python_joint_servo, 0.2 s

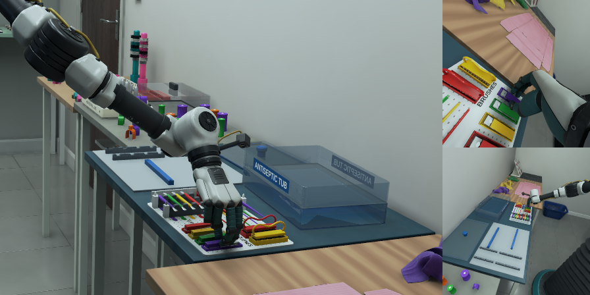R joints -18 58 50 32 -57 104, 95 -800 20, -1 0 -100, -50 -87 0, 14, tips 15 32 124, 23 62 125, 6 61 125, -10 43 56, -22 42 51. Torso joints 448. Base. Camera -1105 -1444 542, 85 47 -24, 50 -87 6
arm.servo_j([-0.319, 1.015, 0.864, 0.565, -0.995, 1.813])
arm.gripper.move(0.014)
arm.move_thumb(0.015, 0.032, 0.124)
arm.move_index(0.023, 0.062, 0.125)
arm.move_middle(0.006, 0.061, 0.125)
arm.move_ring(-0.010, 0.043, 0.056)
arm.move_little(-0.022, 0.042, 0.051)
torso.move(0.448)
base.move(0.000, 0.000, 0.000)

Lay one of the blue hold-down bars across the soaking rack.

arm.servo_j([-0.443, 1.078, 1.001, 0.627, -1.031, 1.899])
arm.gripper.move(0.016)
arm.move_thumb(0.015, 0.031, 0.124)
arm.move_index(0.023, 0.063, 0.125)
arm.move_middle(0.006, 0.063, 0.125)
arm.move_ring(-0.010, 0.042, 0.058)
